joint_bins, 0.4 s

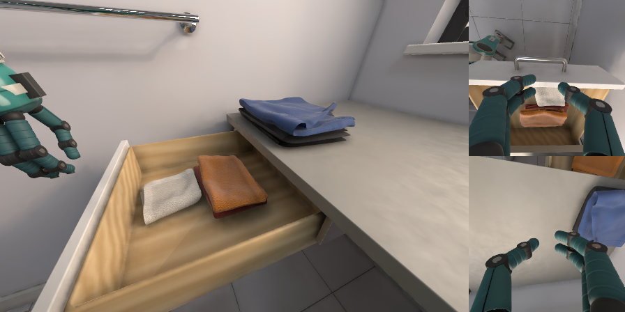R joints 103 76 -57 127 95 -96 32, 432 -194 1015, 23 -2 -97, 71 69 15, 24, tips 0 -21 145, 12 20 146, -12 20 146. L joints 79 112 -83 134 -93 51 79, 340 373 831, 11 -10 -99, 81 59 4, 35, tips 0 26 146, 12 -25 147, -12 -25 147. Torso joints 426. Base. Head 14 32. Camera 189 22 981, 83 21 -52, 25 -97 0

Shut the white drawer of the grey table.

128 128 128 128 128 128 128 50 128 128 128 128 128 128 128 128 128 104 135 106 108 144 87 81 69 128 128 128 128 128 128 128 128 128 128 128 128 128 128 128
